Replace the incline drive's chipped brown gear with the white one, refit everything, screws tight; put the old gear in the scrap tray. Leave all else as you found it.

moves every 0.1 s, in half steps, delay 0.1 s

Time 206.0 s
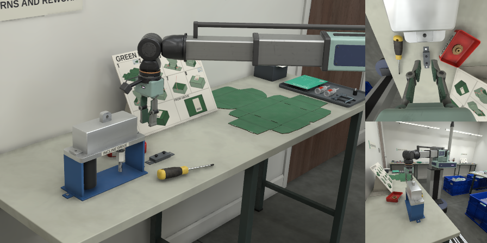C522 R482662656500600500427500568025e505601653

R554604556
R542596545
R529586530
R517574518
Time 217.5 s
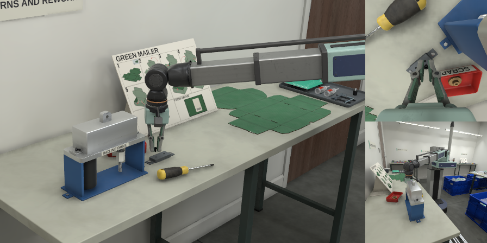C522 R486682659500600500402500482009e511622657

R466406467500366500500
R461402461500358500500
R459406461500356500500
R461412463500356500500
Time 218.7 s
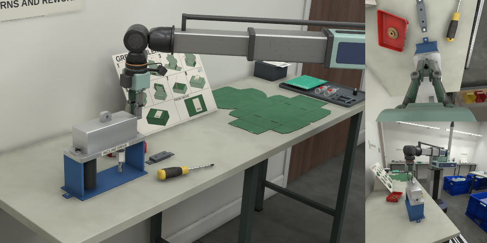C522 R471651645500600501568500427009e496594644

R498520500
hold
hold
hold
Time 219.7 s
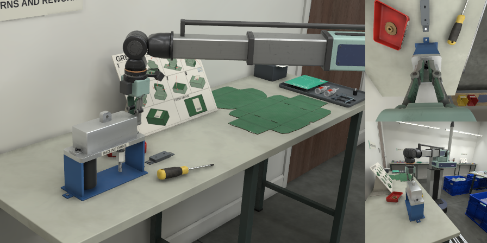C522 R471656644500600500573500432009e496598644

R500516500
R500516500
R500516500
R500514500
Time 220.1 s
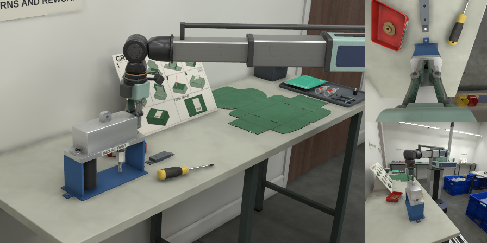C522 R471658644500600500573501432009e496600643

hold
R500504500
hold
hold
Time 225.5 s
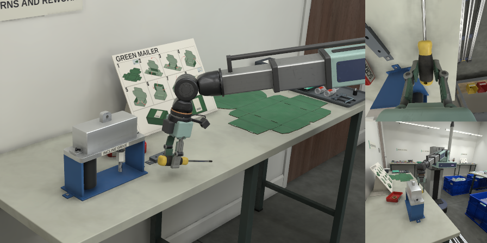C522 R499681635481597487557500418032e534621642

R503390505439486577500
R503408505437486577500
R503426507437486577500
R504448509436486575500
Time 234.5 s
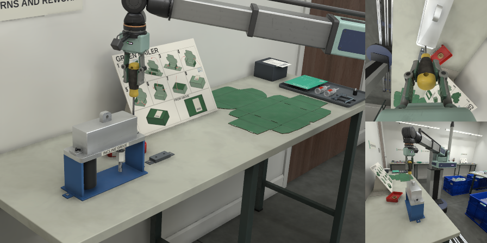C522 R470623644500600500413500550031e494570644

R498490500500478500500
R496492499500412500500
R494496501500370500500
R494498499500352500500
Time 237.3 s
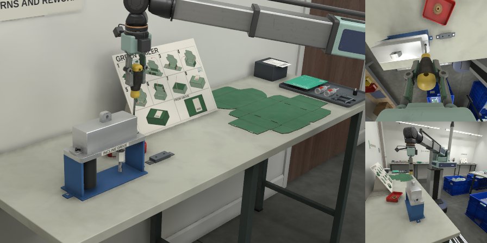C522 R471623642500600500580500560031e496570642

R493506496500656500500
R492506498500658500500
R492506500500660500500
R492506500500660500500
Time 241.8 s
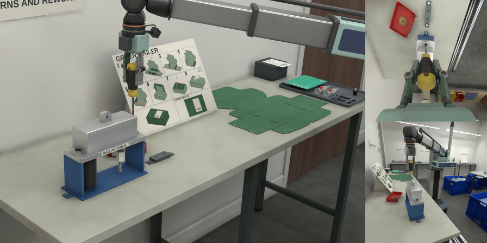C522 R470622642500600500587500451031e494569642

R507498504500342500500
R505498505500342500500
R503502505500352500500
R504508503500392500500
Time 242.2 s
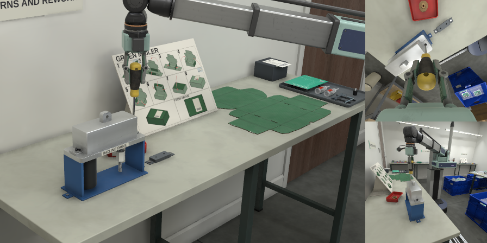C522 R471622642500600500594500535031e495569642

R502514502500446500500
R500512500500524500500
R496508497500588500500
R495506495500632500500
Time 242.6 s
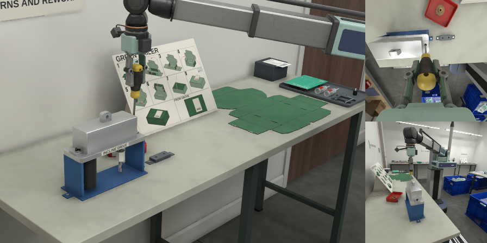C522 R471623643500600500572500570031e496570642

R495506495500650500500
R493506496500656500500
R492506498500658500500
R492506500500658500500
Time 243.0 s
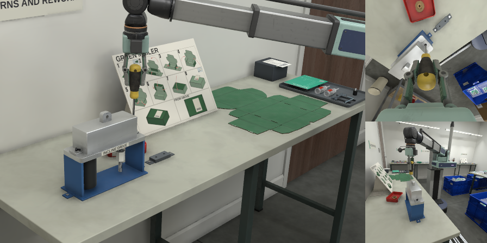C522 R470624642500600500600500502031e495570642

R492506500500660500500
R493506503500660500500
R493506505500660500500
R495506505500658500500
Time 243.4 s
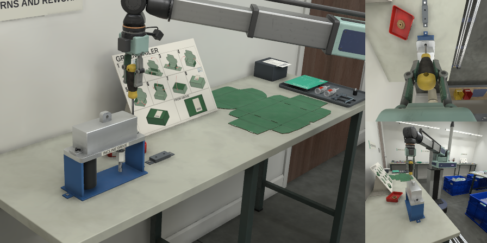C522 R469624642500600500566500425031e494570642

R497506505500658500500
R499506506500658498500
R498506508500660498500
R500506508500660498500
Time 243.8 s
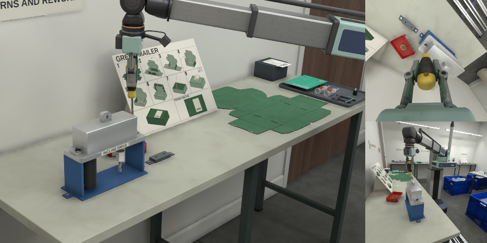C522 R469624643500600500486500401031e493570642

R503506507500660500500
R505506505500660500500
R505506505500660500500
R505506503500658498500
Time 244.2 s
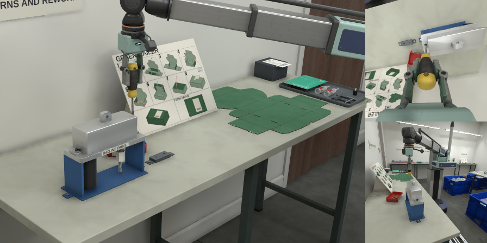C522 R469624644500600500415500447031e494570643

R505506503500658498500
R506506501500658500500
R506506499500652500500
R504498499500612500500
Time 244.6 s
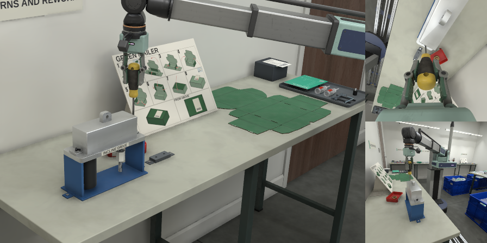C522 R470624644500600500405500530031e494570644

R502492498500556500500
R498490500500478500500
R498490500500414500500
R496496501500370500500
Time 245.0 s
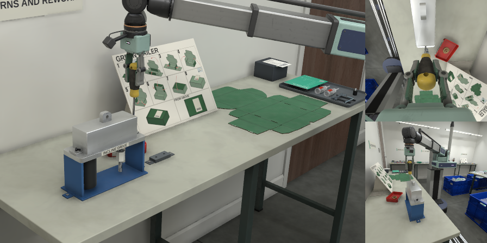C522 R470623644500600500425500566031e495569644

R494500499500352500500
R492500498500346500500
R493500496500344500500
R495500495500344500500
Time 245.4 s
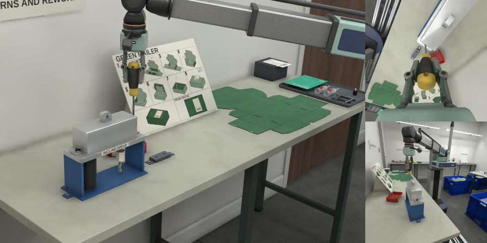C522 R469623644500600500400500497031e494569644

R497500495500344500500
R497498493500344500500
R499498494500344500500
R500500492500344500500
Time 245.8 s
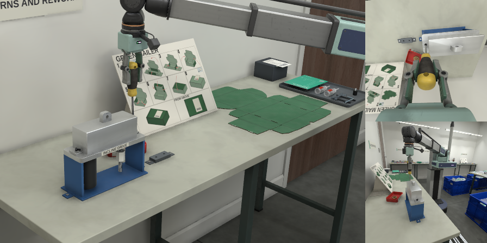C522 R469623643500600500437500422031e493569643

R501500494500344500500
R503500495500344500500
R505500495500344500500
R507500495500342500500
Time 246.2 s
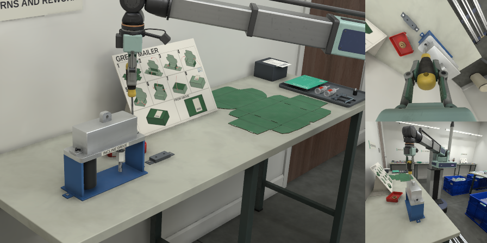C522 R469623642500600500519500402031e493569642

R507500497500342500500
R506500499500342500500
R506498499500344500500
R506498501500344500500
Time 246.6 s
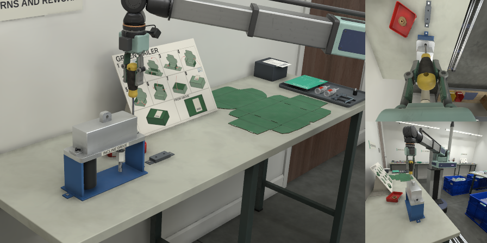C522 R470623642500600500587500451031e494569642

R506498501500344500500
R505500505500344500500
R505502505500352502500
R503508505500392502500
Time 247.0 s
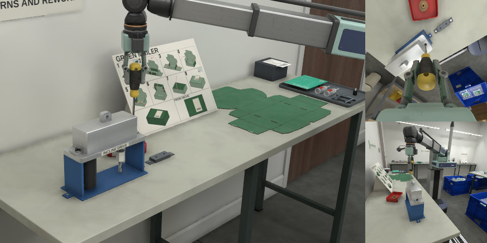C522 R471622642500600500594500535031e495569642

R502514502500438500500
hold
R500508500500492500500
hold
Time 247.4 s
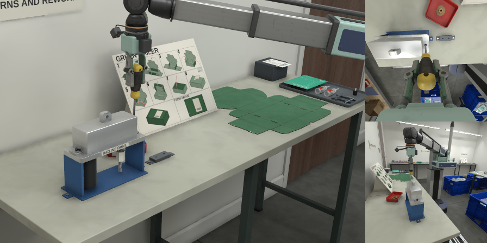C522 R471624643500600500568500574031e496570642

hold
hold
R498506498500550500500
R497506495500598500500
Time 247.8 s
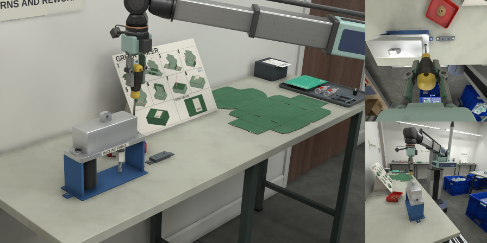C522 R471624643500600500567500575031e496570642

R495506495500638500500
R493506494500652500500
R493506496500656500500
R492506498500658500500
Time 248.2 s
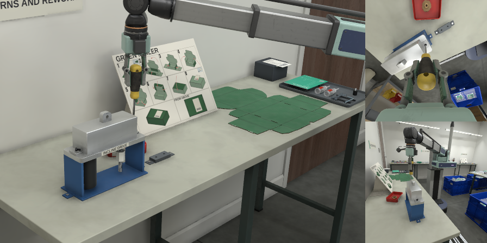C522 R471624642500600500597500524031e495570642

R492506500500658500500
R494506501500660500500
R493506503500660500500
R493506505500660500500
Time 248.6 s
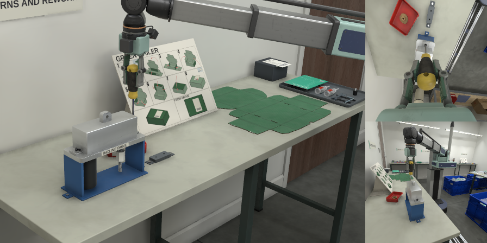C522 R469624642500600500581500442031e494570641

R495506505500660500500
R497508505500658500500
R499506506500658500500
R498506508500660500500
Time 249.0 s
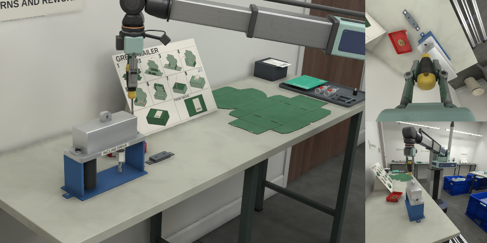C522 R469624642500600500507500400031e493570642

R500506508500660500500
R501506506500660500500
R503506507500660500500
R505508505500660500500
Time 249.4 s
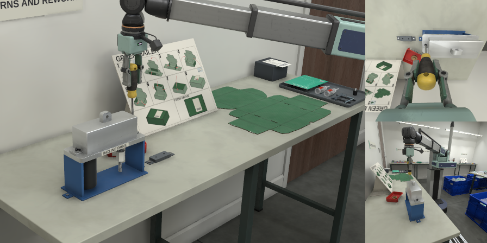C522 R469624644500600500429500430031e493570643

R505506505500658500500
R505506503500658500500
R506506501500658500500
R506506499500652500500
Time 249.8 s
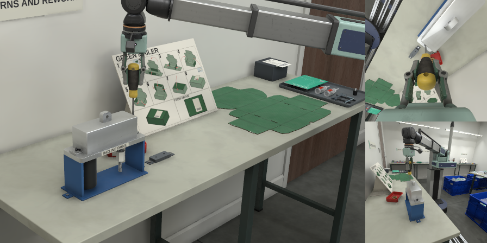C522 R469624644500600500400500509031e494570644

R504500499500612500500
R502492498500556500500
R498492500500478500500
R496490499500414500500
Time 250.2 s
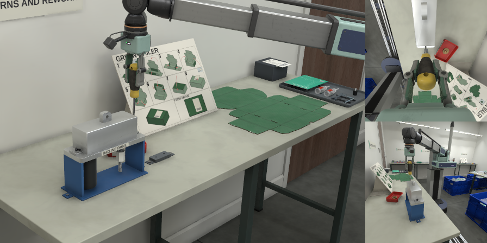C522 R470624644500600500427500569031e495570644

R496496501500372500500
R494498499500354500500
R494500499500346500500
R495500497500344500500
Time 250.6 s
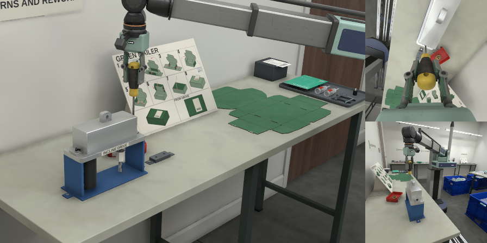C522 R470623644500600500402500519031e494569644

R495500495500344500500
R495500495500344500500
R497498493500344500500
R497500493500342500500
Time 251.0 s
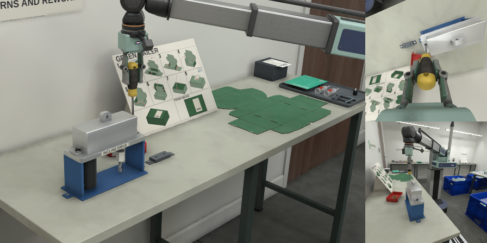C522 R469623644500600500422500438031e493569643

R499500494500342500500
R501500494500342500500
R503500495500344500500
R505498495500344500500
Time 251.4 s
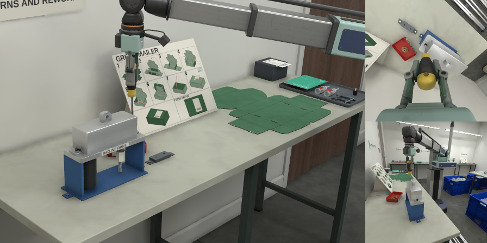C522 R468623643500600500497500400031e493569642

R507498495500344500500
R507498497500344500500
R507500497500344500500
R506500499500344500500
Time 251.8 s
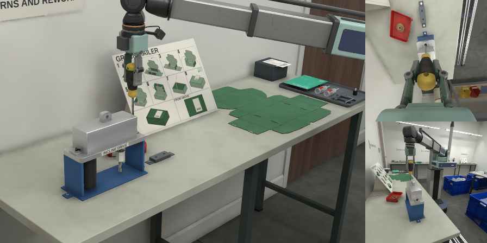C522 R469623642500600500575500433031e494569642

R506500501500342500500
R507500504500342500500
R505500505500342502500
R505500505500352502500
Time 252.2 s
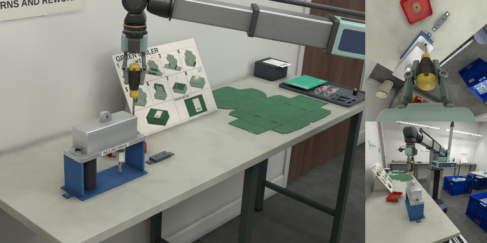C522 R470623642500600500599500514031e495569642

R504506503500392500500
R502514502500446500500
R500514500500524500500
R498510498500588500500
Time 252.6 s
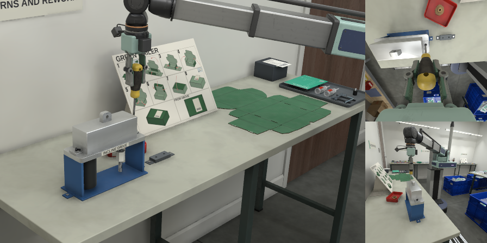C522 R471624643500600500570500572031e496570642

R495506495500632500500
R493506494500650500500
R493506496500656500500
R492506498500658500500
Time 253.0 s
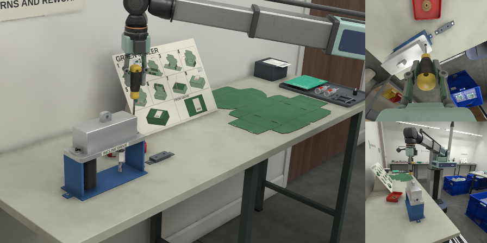C522 R471624642500600500597500524031e495570642

R492506500500658500500
R492506500500660500500
R493506503500660500500
R493506503500660500500
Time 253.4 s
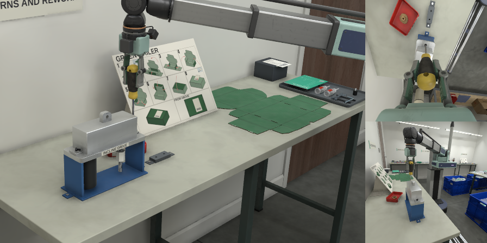C522 R469624642500600500581500441031e494570641

R495506505500658500500
R497506505500658500500
R498506508500658500500
R498506508500660500500
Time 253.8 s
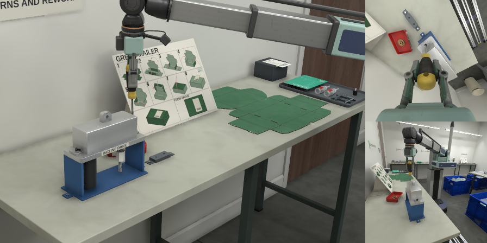C522 R469624642500600500508500400031e493570642

R500506508500660500500
R501506506500660500500
R503506505500660500500
R505506505500658500500
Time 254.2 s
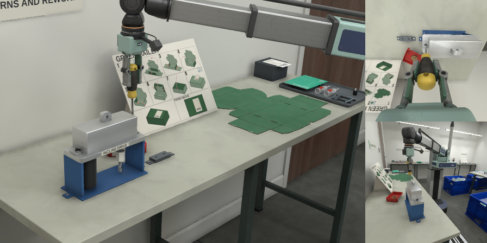C522 R469624644500600500429500430031e493570643

R505506503500658500500
R505506503500658500500
R506506501500660500500
R506506499500652500500
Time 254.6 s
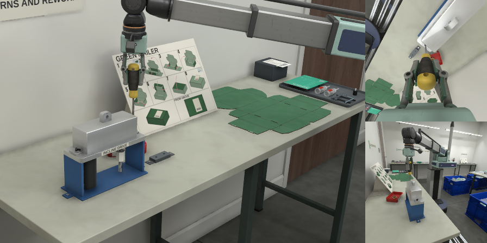C522 R470624644500600500400500509031e494570644

R504506499500612500500
hold
hold
hold
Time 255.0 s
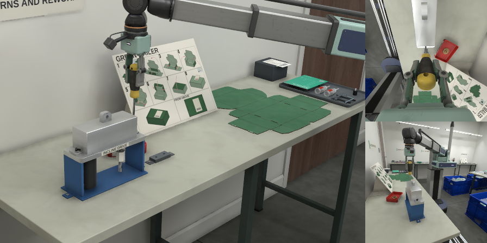C522 R470624644500600500428500569031e495570644

R500506500500504500500
hold
hold
R500498500
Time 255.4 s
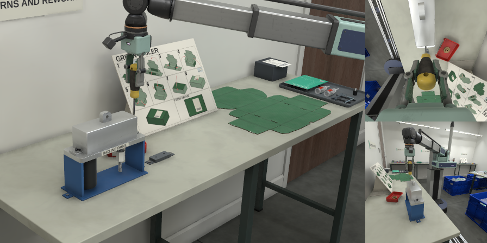C522 R470624644500600500430500571031e495570644

R498492500500494500500
R498492500500454500500
R496492501500406500500
R494496501500368500500
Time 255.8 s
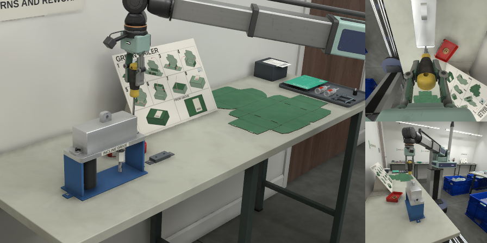C522 R470623644500600500422500563031e495570644

R492498500500352500500
R492498498500346500500
R495500495500344500500
R495500495500344500500
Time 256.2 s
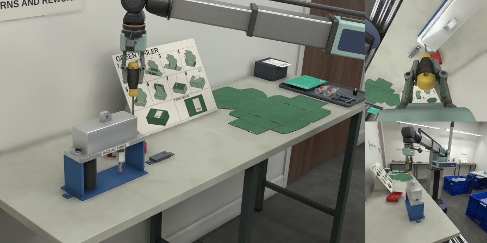C522 R469623644500600500401500487031e494569644

R497500493500344500500
R497500493500344500500
R499500494500342500500
R499500494500342500500
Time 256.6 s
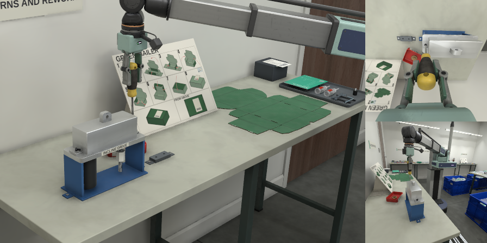C522 R469623643500600500446500416031e493569643

R501500494500342500500
R503498495500344500500
R505498495500344500500
R507498495500344500500
